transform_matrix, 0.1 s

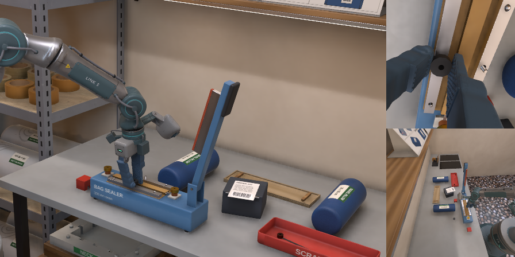R 391 -407 97, 12 -3 -99, 95 -30 12, 22. Base. Camera -1102 -1032 854, 90 28 -34, 31 -95 4
matrix: 0.302 0.946 0.118 0.391 0.953 -0.301 -0.031 -0.407 0.006 0.122 -0.992 0.097; gripper: 0.022
base: 0.000 0.000 0.000

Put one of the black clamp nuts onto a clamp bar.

matrix: 0.738 0.669 0.087 0.388 0.674 -0.732 -0.094 -0.413 0.001 0.128 -0.992 0.095; gripper: 0.000
